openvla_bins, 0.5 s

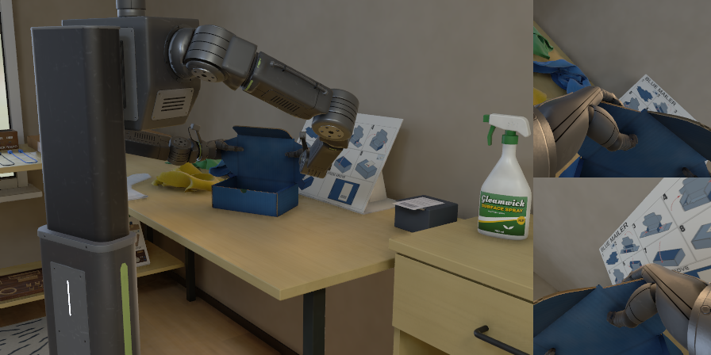R 85 -74 1830, -66 -6 75, 75 -15 65, 39, tips 13 14 104, 17 65 106, 3 66 105, -11 66 102, -23 68 92. L -77 -94 1911, 99 11 -13, -15 22 -96, 40, tips 13 -13 104, 18 -65 105, 3 -66 105, -10 -67 102, -23 -68 92. Base. Camera 478, 0 -98 -21

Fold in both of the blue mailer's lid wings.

100 127 129 126 191 142 127 128 127 128 128 128 128 128 128 128 128 128 128 128 128 128 145 134 106 128 61 117 127 128 128 128 128 128 128 128 128 128 128 128 128 128 128 128 128 128 128
